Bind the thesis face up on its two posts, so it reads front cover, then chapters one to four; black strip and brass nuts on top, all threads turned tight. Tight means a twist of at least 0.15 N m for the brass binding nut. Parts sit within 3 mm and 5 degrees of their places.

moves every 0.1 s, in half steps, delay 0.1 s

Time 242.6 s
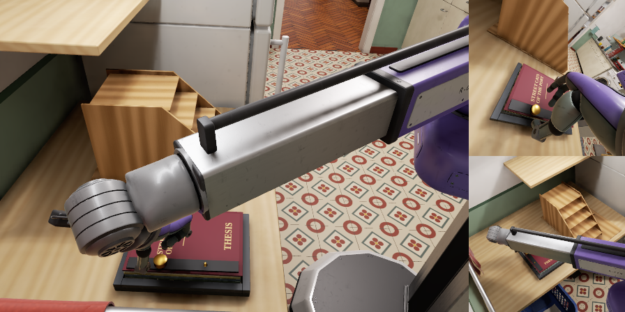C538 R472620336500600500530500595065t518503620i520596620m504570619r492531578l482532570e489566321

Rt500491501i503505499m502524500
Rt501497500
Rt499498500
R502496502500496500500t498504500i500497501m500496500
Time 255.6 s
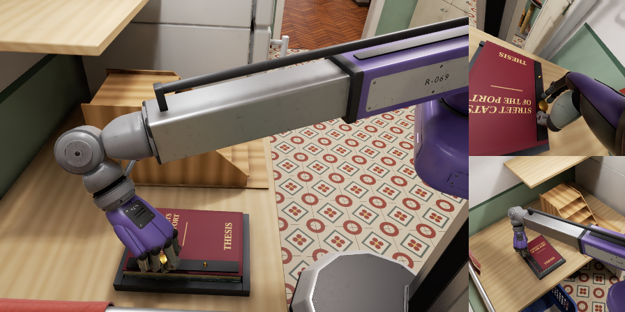C538 R472627336500600499589500454025t515528622i524568623m506568623r491531578l482532570e470573353

Rt500504500i500496500m500496500
Rt500499500i500496500m500496500
R502498502500514500500i500495499m500495500
R502498502500534500500t500507498i499498499m500498499
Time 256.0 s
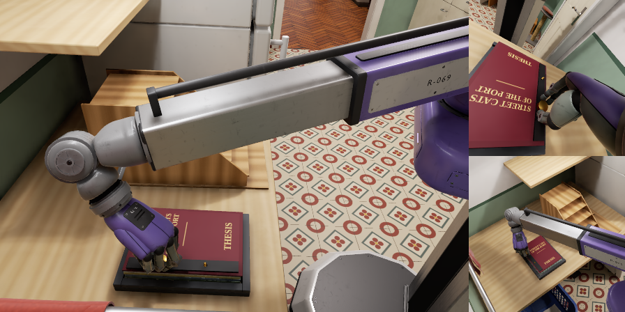C538 R472627335500600500592500461019t515530622i524564623m506564623r491531578l482532570e469573351

R502498502500558500500t501515496i499495499m500495498r500499496l501499497
R500498502500576500500t502520493i498492498m499492496l502499496
R502498500498586500500r500499496
R502498500498590500500i498490498m499490496r500499496l502500496
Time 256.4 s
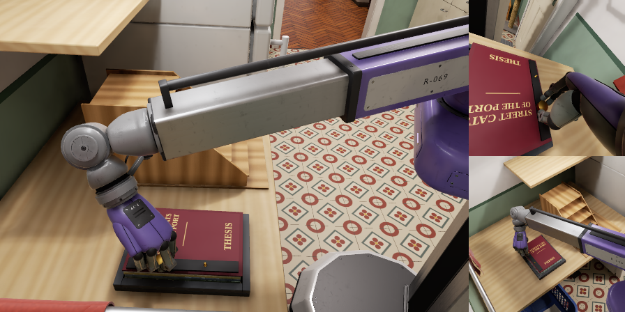C538 R472627336500600501573500432017t514532622i524563623m506563623r491530575l482531567e473573358

R504498500498590502500m500492497r500499496l501500496
R504502500500590502500t503513496m501496499r500499496
R502504502500588500500t502509498i500496499m501499500r500499496l501499496
R502506502500590500500t503510497i500497499r500499496l501500497
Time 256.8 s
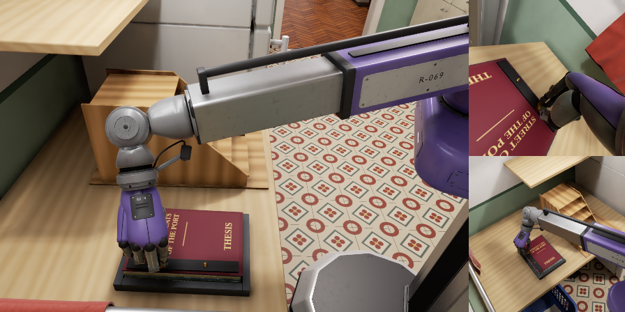C538 R472626335500600501520500402007t514536620i523559622m506558621r492529572l483531563e487572368

R502506502500590502500t503511496m500498499r500499496
R504506500500590502500t503512495i499496499m499497498r500500496l500500498
R502506500500588502500
R502506500500588502500
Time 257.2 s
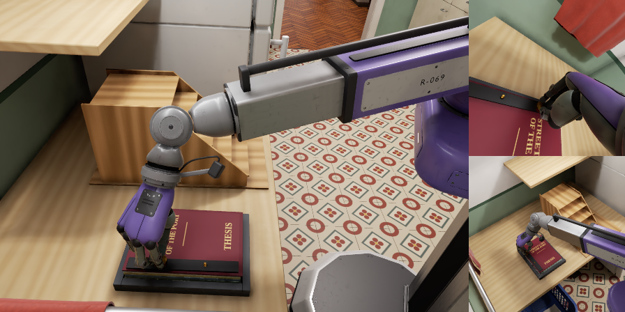C538 R472626336501600501460501409006t513537620i523559622m506558621r492528568l483531559e503572369

R502506500500588502500t504513495i499496499m500496499r500500497l501500499
R502506500500590502500
R500506500500590502500
R500506500500588502500
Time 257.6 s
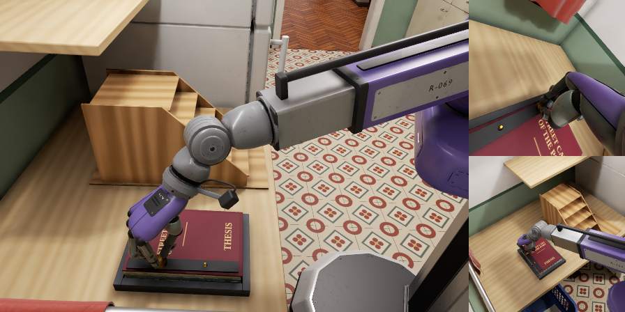C538 R472626336501600500414501449006t512537620i523558622m506558621r492528565l483531557e516571362

R500506498502588500500
R500506500502590500500
R500506500502590500500
R500506500502590502500
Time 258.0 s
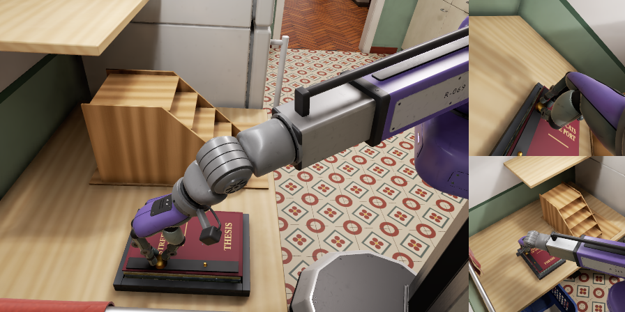C538 R472626336501600500400501507005t511537620i523557622m506558621r492528565l483531557e521571349

R500506500502590500500
R500506500502590500500
R498506500500590500500
R498506500500588500500
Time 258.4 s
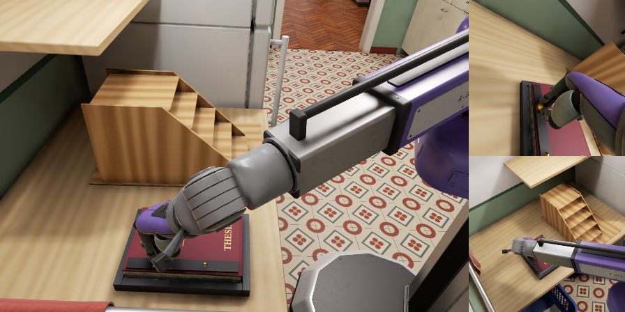C538 R472626336500600500423500564005t511538620i523557622m506558621r492528565l483531557e517572334

R498506502500590498500
R498506502502590498500
R500506502502588498500
R500506502502586498500
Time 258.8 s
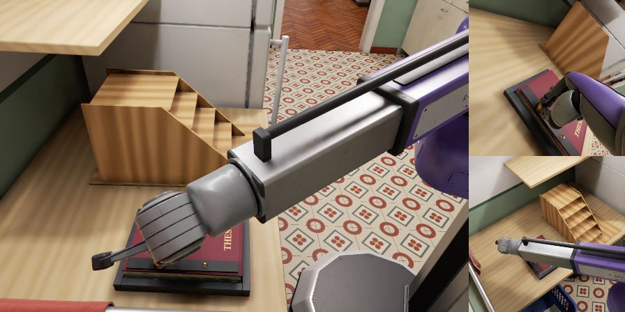C538 R472626336500600499475500597005t511538620i523557622m506558621r492528565l483531557e504572323

R500506502500578498500
R498506502500562498500
R500504502500538500500
hold
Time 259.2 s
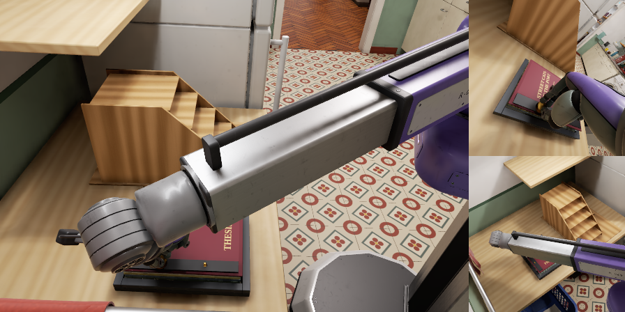C538 R472626335500600500527500596005t511538620i523557622m506558621r492528565l483531557e490572321

hold
hold
hold
R500502504t506510496i500498499m500497498l500500501
R500498504t505502499i500504500m500503499r500500503l500500502
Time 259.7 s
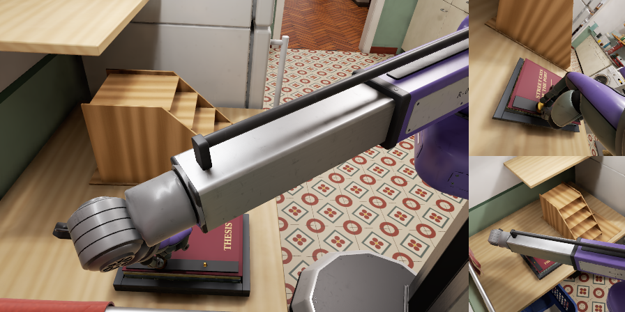C538 R472626335499600500533500594005t511538620i523558622m506558621r492528565l483531557e488572321

Rt504491502i501510501m501509501r499502509l500501508
R498496504500498498500t504486502i501512501m501512502l499502512
R500496502500480498500t502486502i501510501
R500498500500456500500t501490501i500505500r500501503
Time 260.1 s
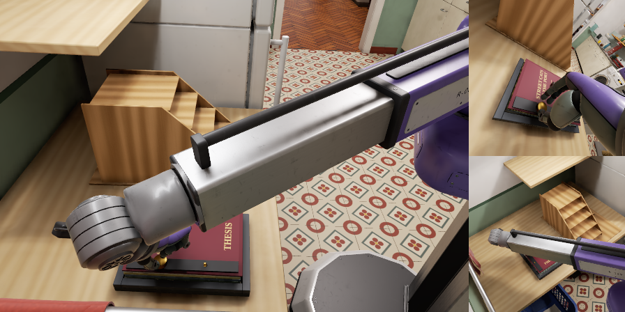C538 R472626336500600500532500595024t515529621i524568623m507568622r491530574l482532566e488572321

R504500502500426502500t500497500i500501500r500501503l500501504
R502500502500404502500
R504498502500390500500t500501500l500500502
R502498500500388500500
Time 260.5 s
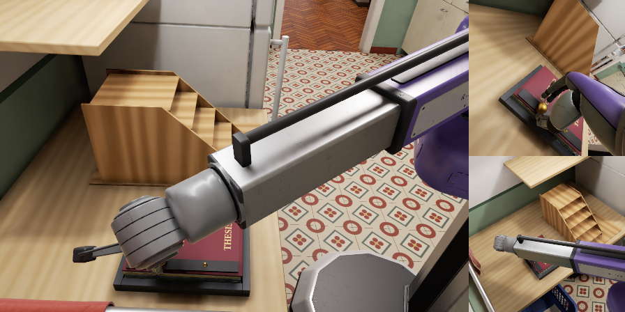C538 R471626336500600500478500598032t515523622i524570623m507571623r491531578l482532570e500572322

R502500500500390502500
R502500502498390502500
R502500502498388502500
R502498502498388502500
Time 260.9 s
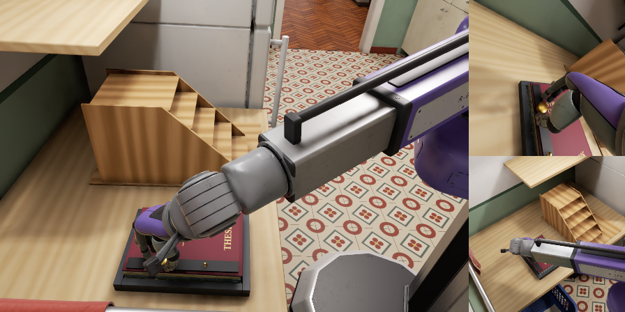C538 R472627336501600500417501555032t515524622i524570623m507571623r491531578l481532570e516572334

R502500502498388502500
R502500502498390502500
R500500502496390502500
R500498502496392502500
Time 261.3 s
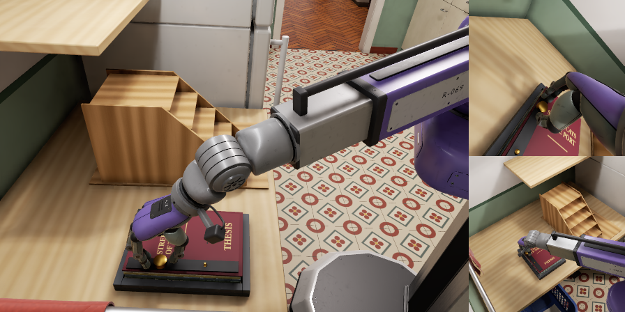C538 R472627335501600501402501482032t515524622i524570623m507571623r491531578l481532570e521572352

R500498502496392500500
R500498502498390500500
R500498500496388500500
R500498500496386500500
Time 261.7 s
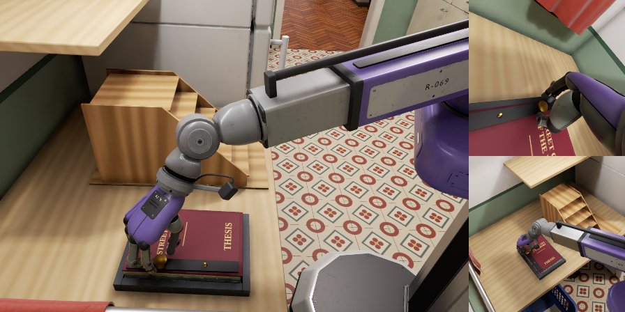C538 R472627336500600502440501420032t515524622i524570623m507571623r491531578l481532570e511572366

R500498500498386498500
R500498502498388498500
R500498502498390496500
R502498502498388496500
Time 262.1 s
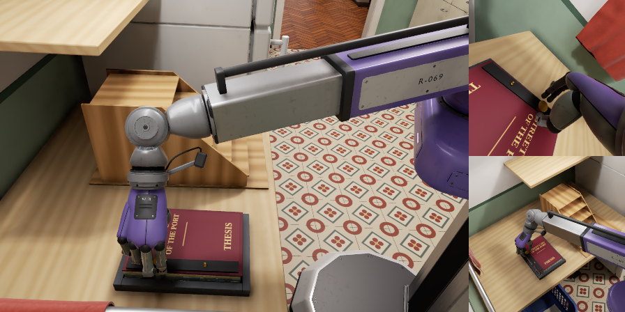C538 R472627336499600501514501401032t515524622i524570623m507571623r491531578l481532570e492572369

R502498500500388498500
R502498500500390498500t500501500m500498500
R502498500500404498500t500505500i500496500m500495500
R500496500502422498500m500495500
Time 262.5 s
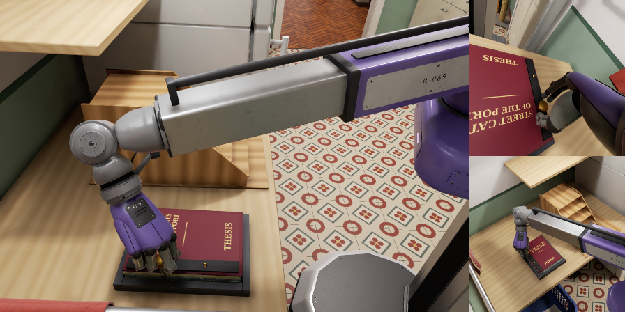C538 R472628336499600500578501438031t515524622i524570623m507570623r491531578l481532570e474573359

R502496500502454498500i500496500m500495500
Rt499504500i500496500m500495500
R502498502500496498500i500496500m500495500
R502498502500502500500t500504500i500496500m500499500
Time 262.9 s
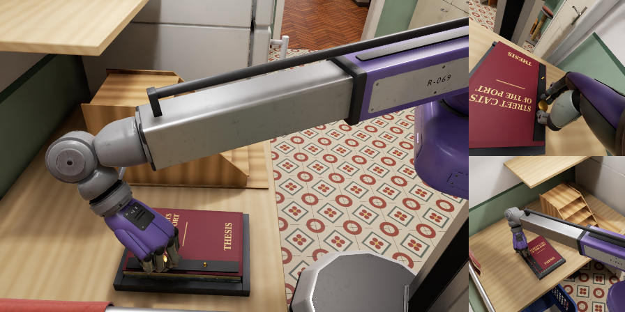C538 R472627335500600500592500461020t515529622i524565623m507564623r491531578l481532570e469573351

R502498502500516500500t500499500
R502498502500534500500t501506498i499497499m499495498r500500499l501500500
R500498502500556500500t501513496i499495499m499491497r500499496l501499497
R500498502500576500500t502515495i499494499l502499496
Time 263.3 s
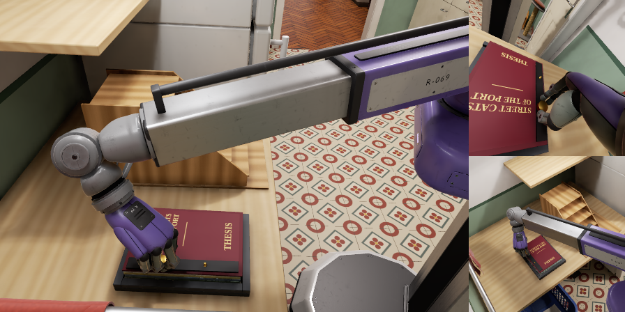C538 R472627335500600500585500448018t515530622i524563623m506563623r491531578l482532570e470573353

R502498500500586500500t502515495i499493498m500491496r500499496
R502498500500590500500t502515495i498491498m500490496r500499496l502500496
R502498500498590502500t502516494r500499496l502500496
R502498502498590502500r500499496
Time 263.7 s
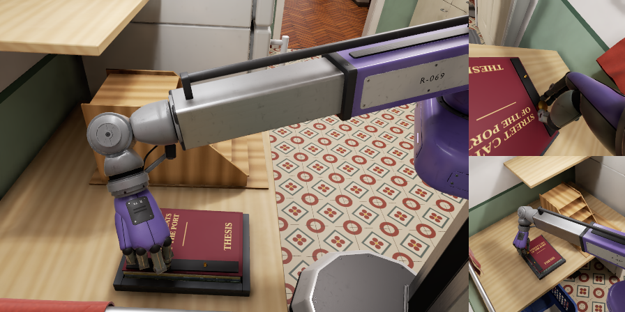C538 R472627335501600501542501409016t515532622i524563623m506562623r492530573l483531565e479573364

R502500502498590502500m499493497r500499496l501499496
R502506502500588500500t502507498i499496499m500497499r500499496
R502506500500588500500t502509498i499496499m500496499r500499496l500500498
R502506500500590502500
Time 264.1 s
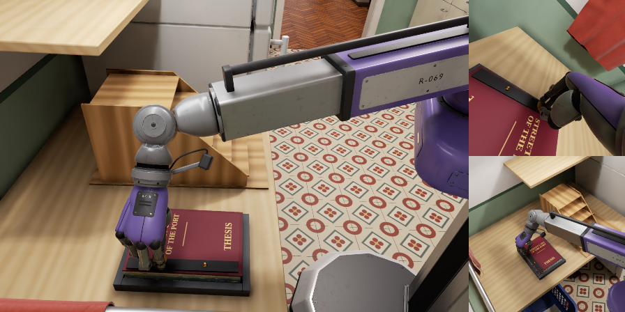C538 R471627336501600500482500402007t514537620i523560622m506557621r492529569l484530560e494572370

R504506502500588502500t503511496i499495499m500495498r500500496l500501499
R504506500500590502500t503512495i500495498
R502506500500588502500
R502506500500588502500t503512495r500500497l500500499
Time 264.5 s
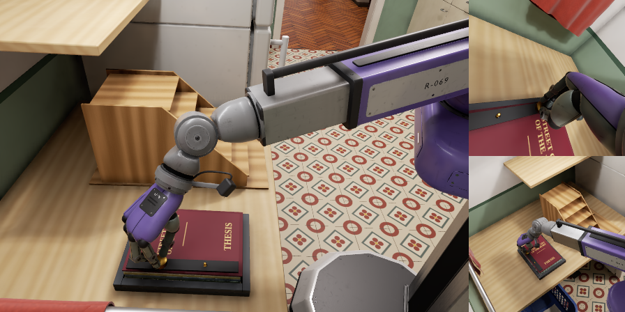C538 R471626336500600500428500431006t514536620i523558622m506557621r492529567l483531558e510571366

R502506500500588500500
R502506498500588500500
R502506498502588500500
R502506498502590500500
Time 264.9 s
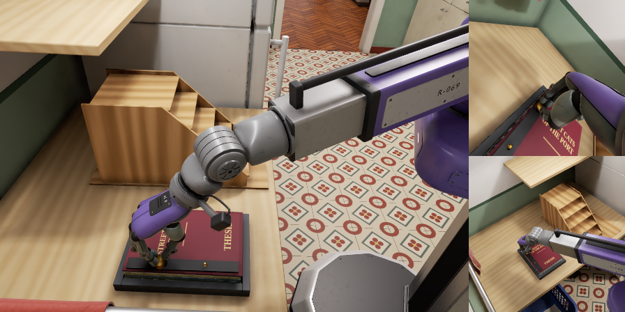C538 R472626336501600499401501484005t513537620i523556621m506557621r492528565l483531557e520571356

R500506498502590502500
R500506498502590502500
R500506498502590500500
R500506500500588500500
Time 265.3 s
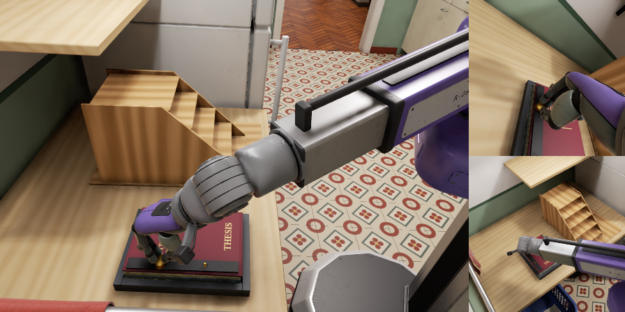C538 R472626336500600500411500545005t513537620i523556621m506557621r492528565l483531557e520572341

R498506500500588500500
R498506500502590500500
R498506500502590498500
R498506500500590498500
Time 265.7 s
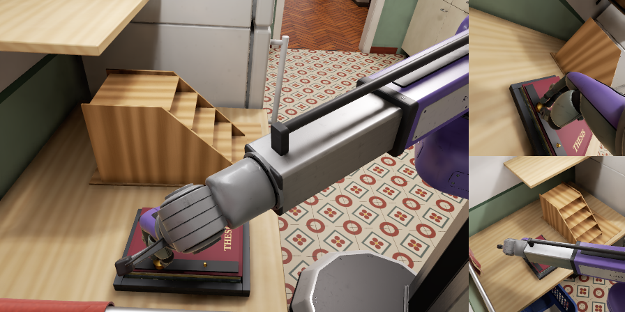C538 R472626336499600500453500588005t513537620i523556621m506558621r492528565l483531557e511572328

R498506500500588500500
R498506500500588500500
R498506502500576498500
R496504502500562498500
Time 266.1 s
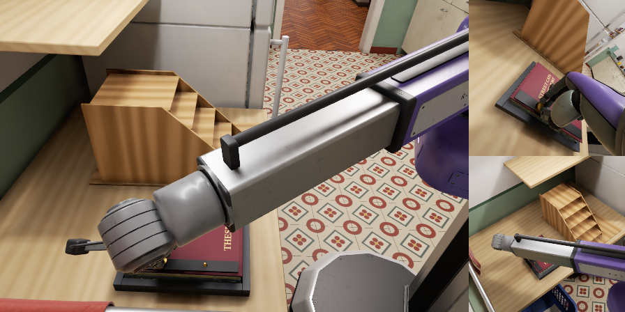C538 R472627336499600500512500599005t513537620i523556621m506558621r492528565l483531557e496572321

R496504502500536498500
R498504502500516500500
hold
R498504502500500500500
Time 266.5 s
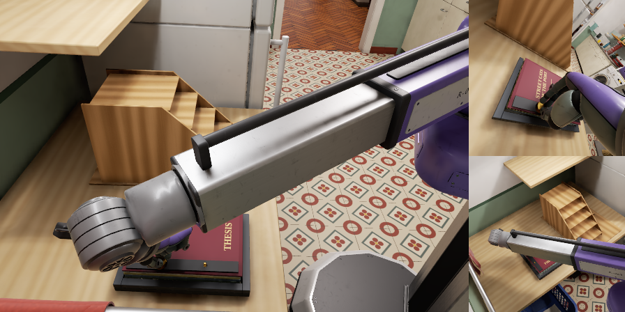C538 R472627336500600500534500594005t513537620i523556621m506558622r492528565l483531557e488572321

hold
hold
R498502502t504510496i499499500m499495498l500500501
R498500502t503502499i500504501m500501499r500500503l500501504
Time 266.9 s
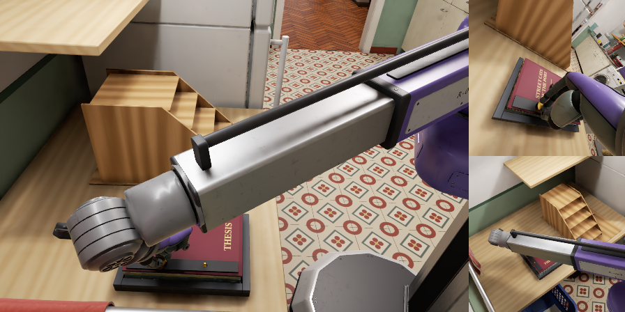C538 R472626336500600500533500594005t513537620i523556621m506558622r492528565l483531557e488572321

R498498504t503492502i501511502m500509501r500501506l500500508
R498496504500496500500t502487503i501513502m500512502r499503512l500501511
R500498502500478500500t501486502i501512501m500511501l500501509
R502498500500456500500t500490501i500505500
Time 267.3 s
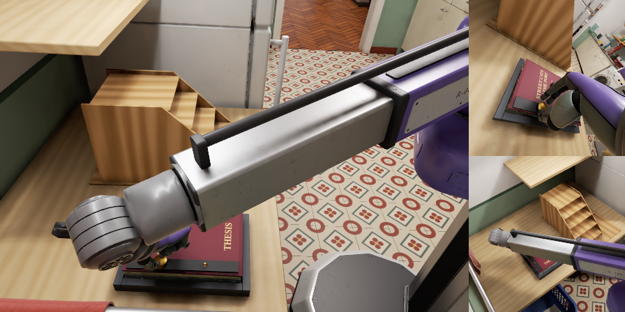C538 R471626336500600500531500595024t515529622i524568623m506567623r492530574l482531566e488572321

R502498502500426500500t500497500m500502500l500501503
R502498502500404500500r500500501
R502500502500390502500t500502500l500500502
R502500500500388502500
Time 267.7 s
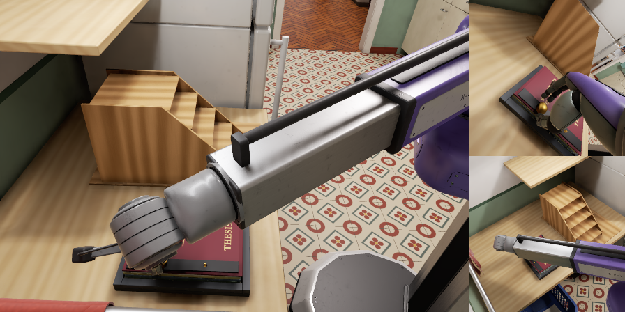C538 R471626336501600500478500598032t515523622i524571623m506571623r491531578l482532570e500572322

R502500502500388502500
R502498502500390502500
R502498502498388502500
R502498500498388502500
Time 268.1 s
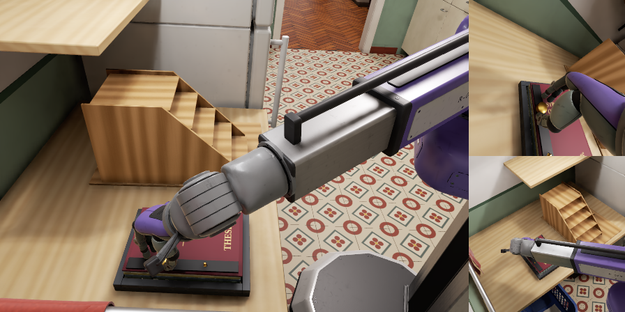C538 R471627336501600501416500554031t515525622i524571623m506571623r491531579l482532571e516572334

R502500502498390502500
R502500502498390502500
R502498502498392500500
R500498502498394500500
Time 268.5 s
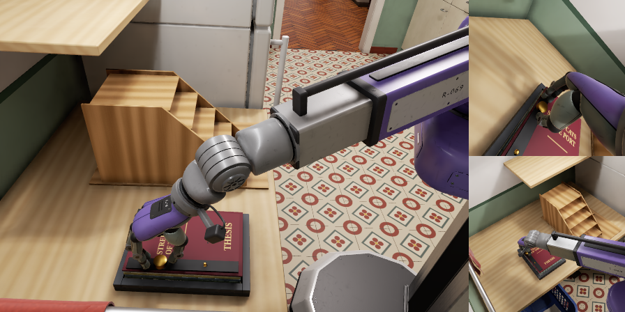C538 R472627335501600501402501480031t515525622i524571623m506571623r491531579l482532571e521572352

R500498502496394500500
R500500502496390500500
R500498502496388500500
R500498500496388498500
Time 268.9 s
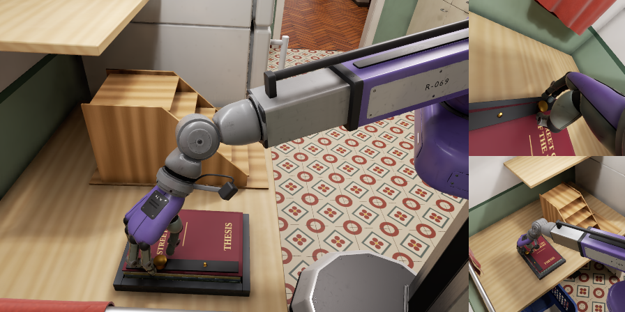C538 R472627336500600502441501419031t515525622i524571623m506571623r491531579l482532571e511572366

R500498500496388498500
R500498500498386498500
R500498502498388498500
R502498502500390498500
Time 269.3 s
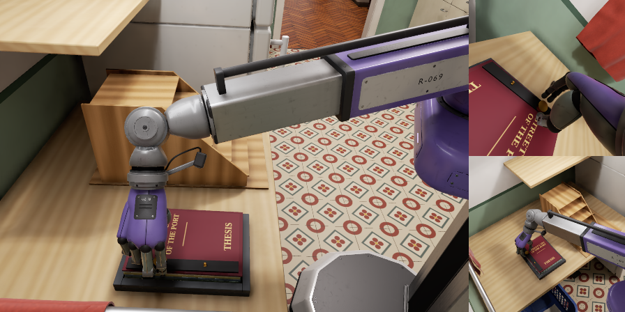C538 R472627335499600501514501401031t515525622i524571623m506571623r491531579l482532571e491573369

R502498502500388496500
R502496500500390496500t500501500m500498500
R500496500500404496500t500505500i500497500m500495500
R500496500500424498500m500495500
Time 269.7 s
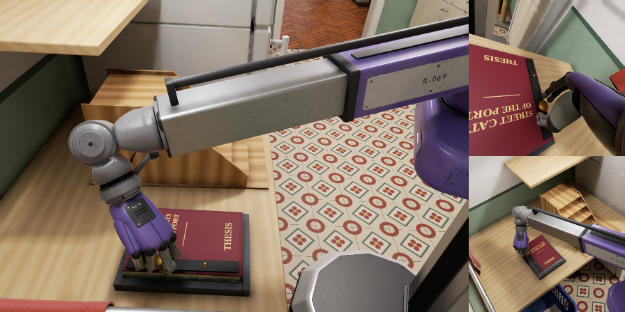C538 R472628336499600500578500438030t515525622i524571623m506570623r491531579l482532571e474573359

R502496500502454498500t500505500i500497500m500495500
R502496500502480498500t500504500i500497500m500495500
Rt500504500i500497500m500495500
R502498502500502500500t500499500i500497500m500499500
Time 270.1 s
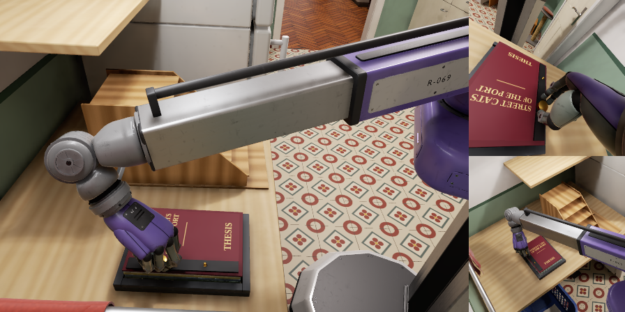C538 R472627336500600500593500462020t515530622i524566623m506564623r491531579l482532571e468573351

R502498502500516500500i500496500
R502498502500534500500m500500499
R502498500500556500500t500503499i499500500m500497499r500500499
R502500500500576500500t501510497i499497499m500494498r500499497l501500498
